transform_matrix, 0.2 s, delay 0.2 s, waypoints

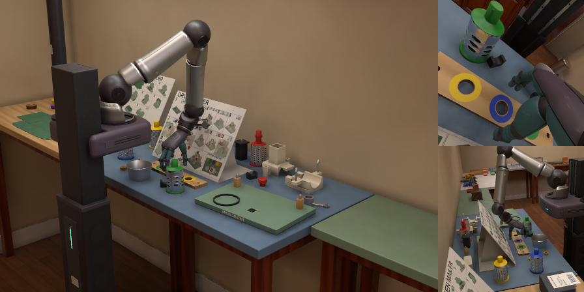R 315 -10 922, 0 0 -100, -100 4 0, 82, tips 15 -2 125, 24 95 125, 7 96 125, -10 40 66, -21 39 60. Base. Camera -1103 -1706 1759, 66 68 -32, 72 -70 0
matrix: -0.041 -0.999 0.005 0.315 -0.999 0.041 -0.002 -0.010 0.002 -0.005 -1.000 0.922; gripper: 0.082; thumb: 0.015 -0.002 0.125; index: 0.024 0.095 0.125; middle: 0.007 0.096 0.125; ring: -0.010 0.040 0.066; little: -0.021 0.039 0.060
base: 0.000 0.000 0.000

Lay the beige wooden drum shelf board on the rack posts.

matrix: -0.038 -0.999 0.002 0.315 -0.999 0.038 0.002 -0.010 -0.002 -0.002 -1.000 0.914; thumb: 0.015 -0.002 0.124; index: 0.024 0.096 0.126; middle: 0.006 0.096 0.125; little: -0.022 0.039 0.060
base: 0.001 0.000 0.000
